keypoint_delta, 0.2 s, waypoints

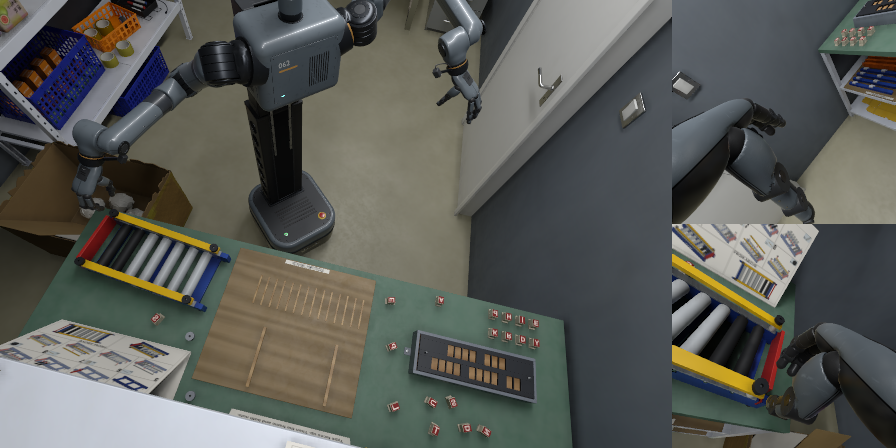R -643 1011 534, 0 100 -1, -47 0 -88, 37, tips 17 20 123, 26 73 125, 6 73 125, -13 40 66. L 492 855 857, 0 100 0, -85 0 53, 96, tips 17 13 122, 29 -106 123, 6 -107 125, -18 -107 121. Base. Camera 1178, 8 90 43, 100 -9 0

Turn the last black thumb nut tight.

R492469534498500497503500505t500500500m500500500r500500500 L500500501500500499500500499 B500500500
